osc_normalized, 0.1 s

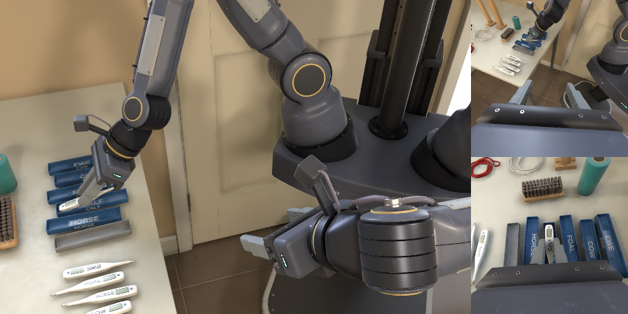R 392 -541 33, 39 -52 -76, -79 -61 0, 17. L 510 -131 213, -45 -65 -61, -82 57 0, 70. Camera 939 -31 721, -71 -25 -65, -33 94 -1

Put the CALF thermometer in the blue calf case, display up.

[0.000, 0.000, 0.000, 0.000, 0.000, 0.000, 0.43, 0.000, 0.000, 0.000, 0.000, 0.000, 0.000, -0.28]
